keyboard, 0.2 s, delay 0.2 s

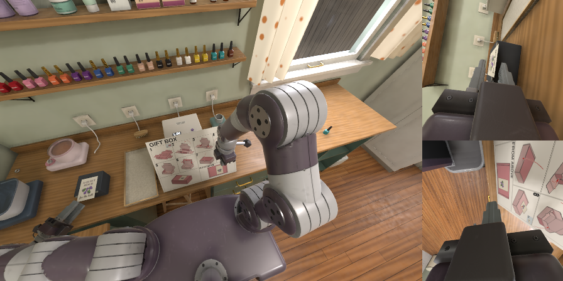R 59 616 317, 0 100 0, -38 0 93, 0. L -613 733 156, 36 7 93, 1 100 -8, 30. Base. Camera 818, 0 81 58, 100 0 0

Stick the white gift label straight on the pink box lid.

L> d4 w9
